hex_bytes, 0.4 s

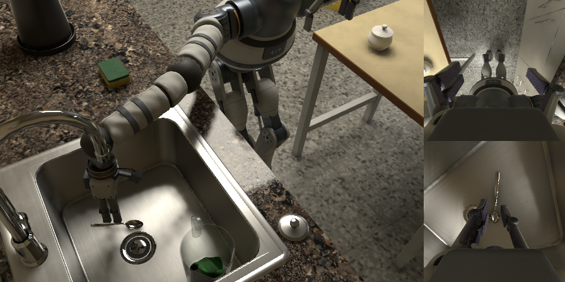R -244 892 539, -1 99 -13, -2 13 99, 26. L 310 617 954, 0 100 0, -86 0 -50, 120. Camera 960, 0 76 65, 100 -1 0

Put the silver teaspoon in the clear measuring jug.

82281F83D7EE7F283BC887FF803800800800801000
